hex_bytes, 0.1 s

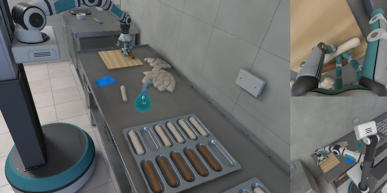R -112 677 1582, 1 100 -1, 91 0 40, 23, tips 0 -19 147, 104 -34 136, 12 16 147, -11 16 147, -107 -35 135. Base. Camera 1467, 5 58 81, 100 -8 0

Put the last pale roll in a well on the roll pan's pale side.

8018007C4800800800F328008008007EE80C80F800800800800800800800800800800800800
